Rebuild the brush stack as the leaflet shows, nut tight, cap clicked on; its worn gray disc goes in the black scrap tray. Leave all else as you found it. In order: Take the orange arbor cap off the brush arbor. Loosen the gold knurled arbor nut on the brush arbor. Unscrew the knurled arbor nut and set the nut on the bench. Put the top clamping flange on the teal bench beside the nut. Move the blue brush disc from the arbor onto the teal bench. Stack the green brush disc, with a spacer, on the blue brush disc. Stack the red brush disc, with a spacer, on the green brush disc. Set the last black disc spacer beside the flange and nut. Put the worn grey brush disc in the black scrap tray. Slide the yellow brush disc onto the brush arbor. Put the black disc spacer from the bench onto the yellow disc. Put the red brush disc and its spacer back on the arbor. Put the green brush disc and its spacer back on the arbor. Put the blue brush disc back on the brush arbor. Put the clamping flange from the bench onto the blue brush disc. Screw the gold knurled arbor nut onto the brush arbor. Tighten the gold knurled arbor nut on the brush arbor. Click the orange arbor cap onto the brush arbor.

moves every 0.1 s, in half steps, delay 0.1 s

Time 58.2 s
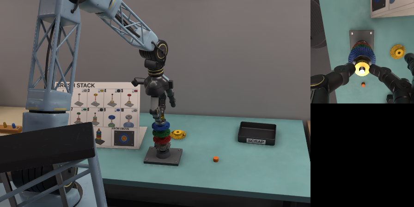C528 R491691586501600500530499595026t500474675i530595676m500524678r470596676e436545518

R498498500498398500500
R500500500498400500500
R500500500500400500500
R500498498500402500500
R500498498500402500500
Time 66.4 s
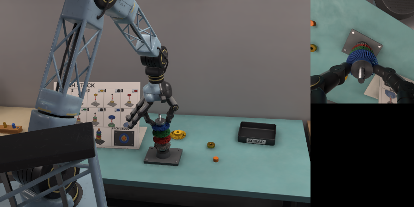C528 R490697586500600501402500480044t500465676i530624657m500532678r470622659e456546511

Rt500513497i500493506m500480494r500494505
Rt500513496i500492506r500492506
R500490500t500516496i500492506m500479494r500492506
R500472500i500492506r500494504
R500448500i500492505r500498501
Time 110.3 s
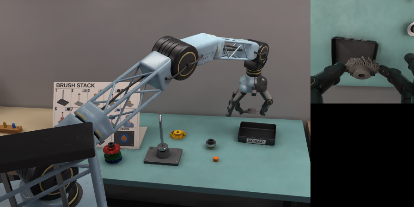C528 R591709610500600504403499525067t500453676i530595676m500543678r470596676e508609530

R520574509494508499500
R509554505
R504526499
R500508498
R500502500500500500500
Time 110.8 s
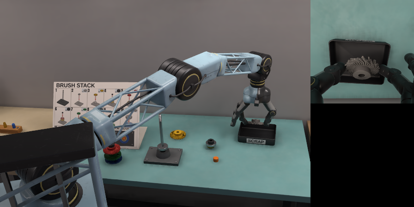C528 R594722611500600500404500529067t500453676i530595676m500543678r470596676e510629535

hold
hold
R505520505512500496500
R511542508523502493500t500514498m500480496r500499501
R511550504523502493500t500512498m500482497
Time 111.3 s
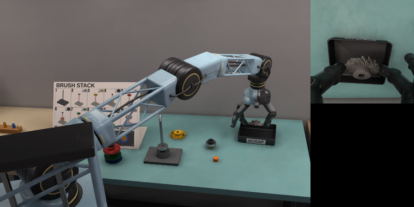C528 R595725612501600505404500529067t500453676i530595676m500543678r470596676e511629534

R503544504518502495500t500511499m500484498e506474485
R498530502510500497500t500510499
R498518500m500485498
hold
R500502500t500510499
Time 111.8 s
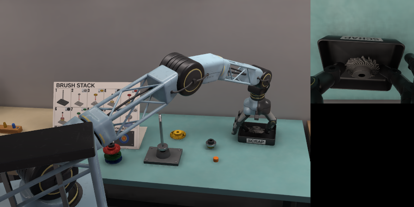C528 R596734613505599515405500530067t500453676i530595676m500544678r470595677e512623531

Rm500484497
Rt500513498m500480496
Rt500515497m500477495
Rt500508499m500489498
Rt500499500m500500501
Rm500501500
Rt500499500
Rt500499500m500501500
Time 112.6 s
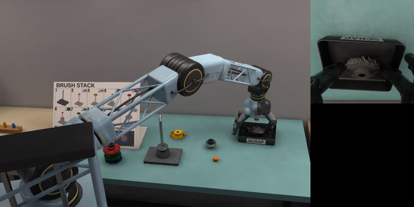C528 R596734613505599515405500530071t500452676i530595676m500546678r470595677e512624531

Rt500498500
Rt500490500i500529482m500493499r500529482
Rt500497500i500523487m500488498r500523486
Rt500505500i500509495m500480496r500509494
Rt500486500i500510492m500510501r500511491
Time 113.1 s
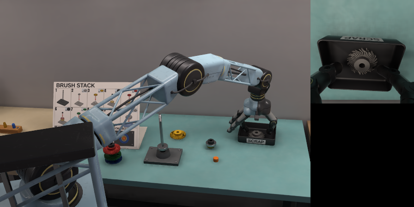C528 R596734613505599515405500530068t500447676i530616664m500538677r470616664e512624531

Rt500488500
Rt500492499
Rt500503499r500503497
Rt500507500
Rt500506500
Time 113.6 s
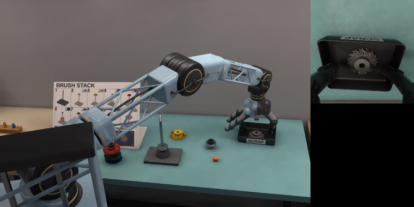C528 R596734613505599515405500530086t500440676i530624657m500550678r470624657e512624531

Rt500505500
Rt500505500
Rt500501500m500497500
Rt500499500m500499500
Rt500497500m500504500
Rt500496500m500508500
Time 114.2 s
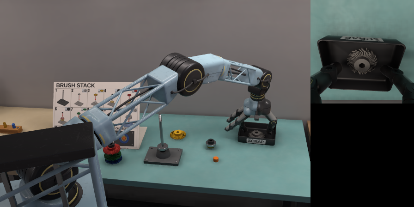C528 R596734613505599515405500530080t500445676i530625657m500549678r470624657e512624531

Rt500496500
hold
hold
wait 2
R500480500
R500464500
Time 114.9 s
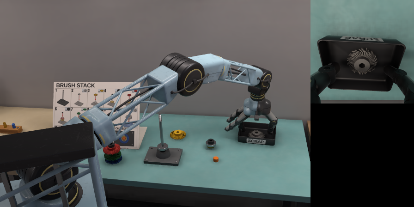C528 R596734613505599515405500530091t500441676i530625657m500556678r470624657e512624531

R500466500
hold
hold
hold
hold
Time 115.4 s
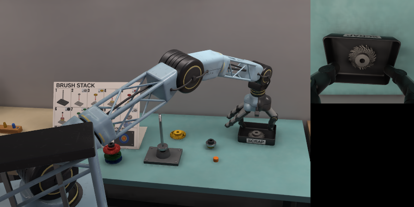C528 R596729613505599515405500530091t500441676i530625657m500556678r470624657e512621530

hold
hold
Rt500495502m500505501
Rt500483503m500516502
Rt500474502m500527501
Rt500473499m500528499
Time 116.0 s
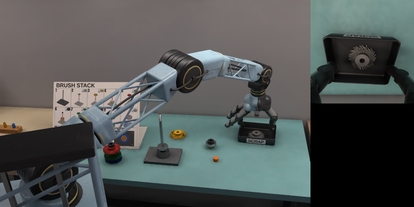C528 R596729613505599515405500530112t500431678i530625657m500567680r470624657e512621530

Rt500481497m500518497
Rt500489497m500508498
Rt500495498
hold
R498498500t500501500m500498500
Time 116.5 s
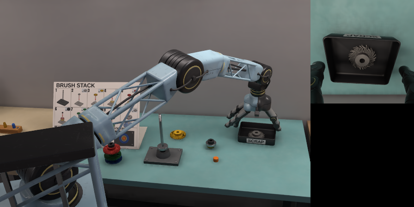C528 R596729613505599515405500530152t500408676i530625657m500591678r470624657e512621530

R490494501500498500500t500504500m500494500
R480490503500496500500t500508500m500491500
R464488505498494500500t500510500m500490500
R451490507496492501500t500510500m500490500
R437492509496490501500t500509500m500490500
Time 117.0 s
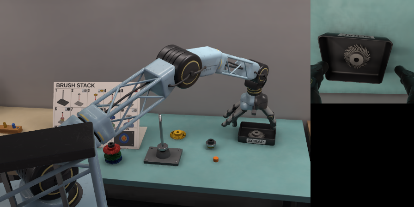C528 R591727614504599515404500527138t500417677i530625657m500579678r470624657e510616530

R428492509496490503500t500507499m500490499
R425494511496488503500t500506499m500490499
R425496511496488503500t500506499m500489500
R427496511496488501500t500507499m500489500
R427496511496488501500t500508500m500489501
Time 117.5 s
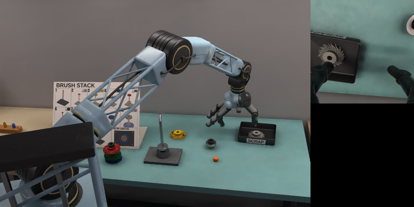C528 R573726617502599512402500517112t500428676i530625657m500563678r470624657e504605532

R425496513496488501500t500509500m500489500
R425500511494488503500t500509500m500489500
R427498511496488503500t500509500m500488494
R427500511496488501500t500509500m500488489
R427500511496488501500t500509500m500489485
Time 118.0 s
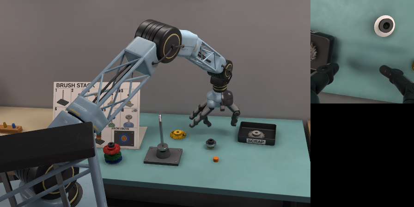C528 R556726619501600509400500508085t500439676i530625657m500547677r470624657e496596535

R425502511496488501500t500509500m500490488
R427502511496488501500t500509498m500496493
R425500511496488501500t500510493m500497497
R425502511494488501500t500511488
R425504511496488501500t500511484
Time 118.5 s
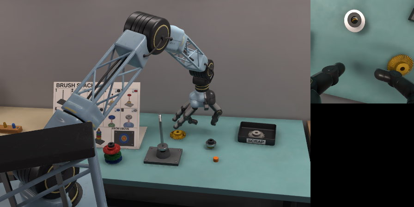C528 R537726622500600506400500497058t500452674i530625657m500533661r470624657e488590538

R425504511496490501500t500510489
R425506511496490501500t500504500i500499501m500495499r500499502
R427506513496488501500t500495505i500500499m500499500r500501500
R429510511496488501500t500498499
R439510509496490501500t500502495i500501499
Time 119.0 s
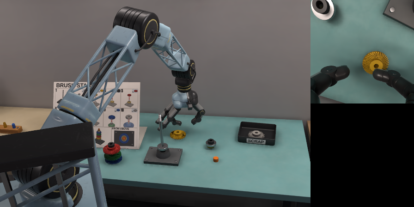C528 R516728626500600503401500485045t500462663i530623659m500530660r470625656e480586541

R449512508496492501500t500502498m500498499r500499501
R468514505498494500500t500504499i500501499m500492497r500497503
R482514503t500502499i500503497m500501500r500500499
R492514499500498500500i500502498m500499500r500500499
R496512501i500505496m500505502r500502498
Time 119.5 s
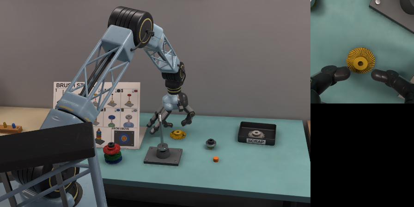C528 R507731627500600501402500480039t500466659i530620661m500528659r470622659e475586545

hold
hold
hold
R504516501
R508532503
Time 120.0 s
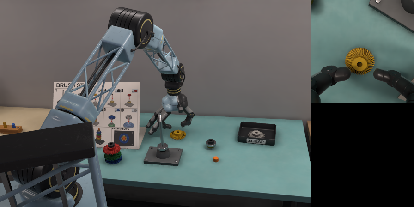C528 R507732627500600501402500480042t500466658i530625657m500531660r470625657e475587545

R508538503
R504528501t500503500m500498500
R500516498t500506500m500495500
R498510498t500506500m500495500
Rt500505500m500495500
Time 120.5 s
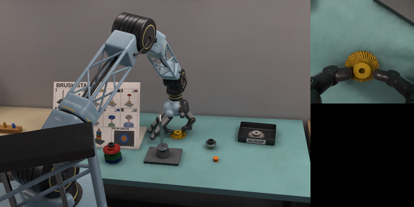C528 R508739627500600500402500480036t500469658i530625657m500529660r470625657e477592547

Rm500495500
Rt500502500m500495500
R500500500t500503500m500495500
Rt500503500m500495500
Rt500500499i500499501m500497499r500499501
Rt500503497i500496504m500493496r500494505
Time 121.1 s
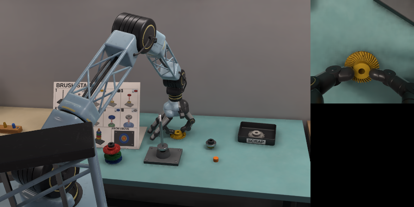C528 R508740627500600501402500480026t500473659i530625657m500523661r470625657e477592548

Rt500501498i500494505m500495497r500493506
Rt500504498i500494505m500494498r500492506
Ri500496503r500492506
Rt500505498i500499501m500493498r500492506
R500490500t500506498i500500499r500493505
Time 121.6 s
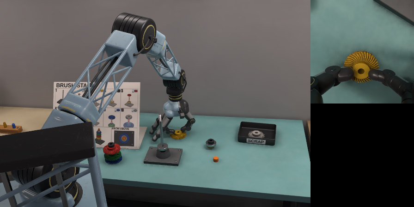C528 R508740627500600501402500480026t500472658i530615665m500522660r470616664e477592548

R500474500i500500499m500492497r500493504
R500446498t500507497i500499501m500491496r500494503e484466486
R497418494t500507497i500492505m500489495r500494504
R495398491t500508497r500494503
R494390485i500496502m500488494r500494504
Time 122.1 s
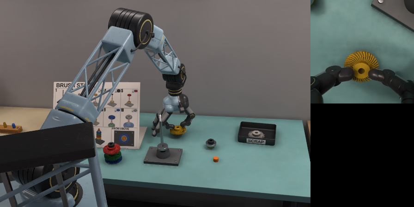C528 R508730627500600501402500480025t500473658i530614666m500522660r470605671e474586545

R491392477498500500500t500508496i500503498m500487494r500494503
R488394471r500495502
R482398462
R481402452r500497501
R475408443
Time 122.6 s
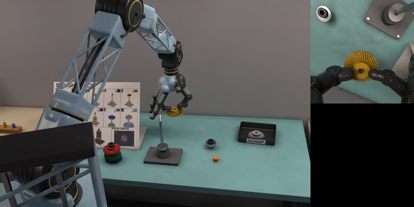C528 R505703621500600501402500480025t500473658i530605672m500521660r470596675e469567532

R472416433
R467428424
R463442414
R462458409
R462474409
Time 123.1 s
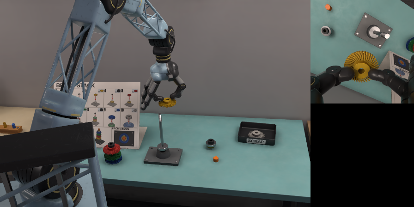C528 R497683603501600501402501480025t500473658i530606672m500521660r470595676e459549514

R466492422
R476508445
R487518470
R496518488
R500512498
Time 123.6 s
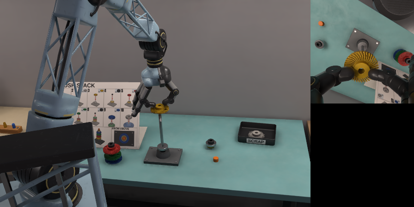C528 R490682587500600501402501480025t500473658i530606672m500521660r470595676e453541503

hold
hold
hold
R498502500
R498506500
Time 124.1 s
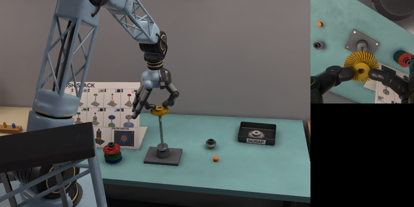C528 R490683586500600500402500480025t500473658i530606672m500521660r470595676e454542503

R498510500
R498510500
R500508500
R500508500
R500508500
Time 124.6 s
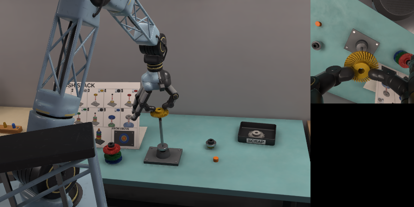C528 R490685586500600500402500480025t500473658i530606672m500521660r470595676e454542505

R500508500
R500506500
hold
hold
hold
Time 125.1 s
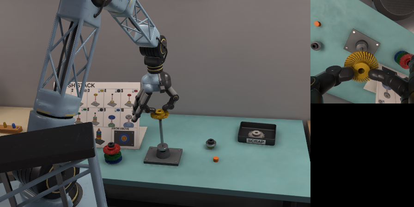C528 R490687586500600500402500480025t500473658i530606672m500521660r470595676e455543505

R500522498512500502500
R500546498525500504500
R501564496533500507500
R501566496535500507500e553512478
R501560496531500507500e561516477
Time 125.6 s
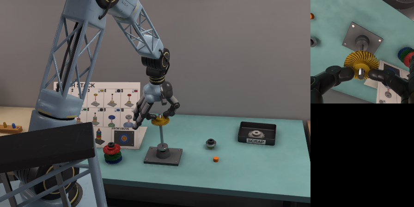C528 R490696586497599516402500480025t500473658i530606672m500521660r470595676e459543503

R499552496527500506500
R499546496525500506500
R501550496525500504500
R501556496525500504500
R500560498521500505500
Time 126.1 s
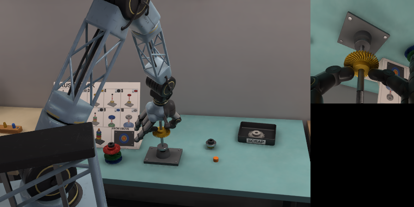C528 R490709586493592538402501480025t500473658i530606672m500521660r470595676e477549496

R500564498
R500562500t500505498i500501499m500493497
R498546500t500501500i500501500m500498500
R500524500t500499500i500501500m500501500
R500508498
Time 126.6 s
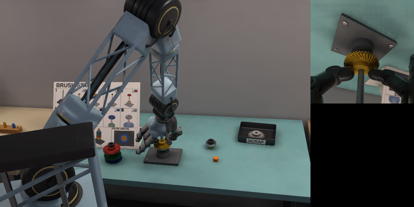C528 R490723586491589544402500480025t500473659i530605672m500521661r470595676e495562495

Rt500498500m500502500
Rt500498500m500502500
Rt500496500i500508495m500506500r500511495
Ri500512492r500520489
Rt500498500i500509494r500520488
Ri500511491r500516489
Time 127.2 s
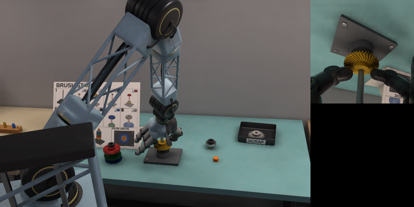C528 R490724586491589545402500480033t500470658i530610669m500527661r470605671e496563495

R500498500i500508493r500511491
R500478500i500509493r500508494
R500450500
R500416500
R498394500r500501499
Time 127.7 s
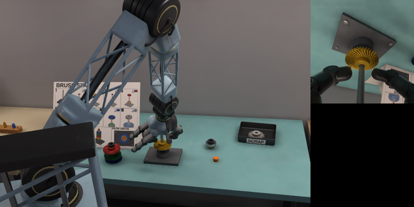C528 R490719586491589545402500480036t500469658i530623658m500528661r470624658e493560493

R500382500i500501499
R498380500t500502499m500499499
R504386501498500500500
R513398504496500501500t500501500
R536422513490498499500
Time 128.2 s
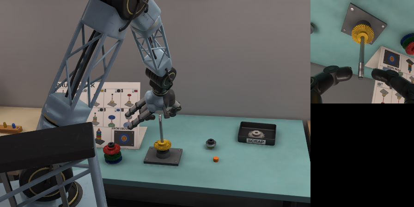C528 R490691586492589544402501480034t500470658i530624657m500528660r470625657e475543480

R565448519486498498500
R593480527483500496500
R610506530483500496500
R612532530481500497500
R607548529481500495500
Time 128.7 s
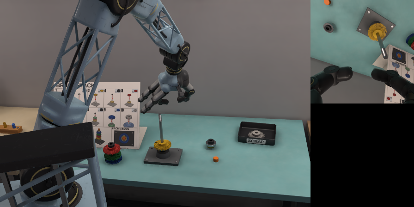C528 R504679589493593535402500480034t500470658i530625657m500527660r470625657e474544485

R599564526481502495500
R591574525481502495500
R582588522481500495500
R572596522481500493500
R557604518483500492500
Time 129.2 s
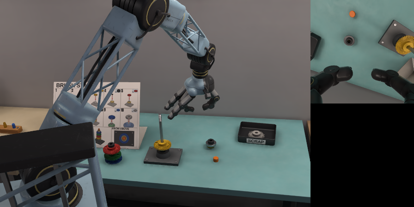C528 R532696596495598517402499479034t500470658i530625657m500527660r470625657e489561502

R542610514483502492500
R528608510483502494500
R515596506485500494500
R505570503491500495500
R500542500495500497500
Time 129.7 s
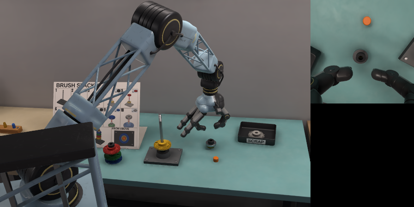C528 R542722599498600502402499480034t500470658i530625657m500527660r470625657e497580520

R500518500
R500506500
hold
hold
R500518498
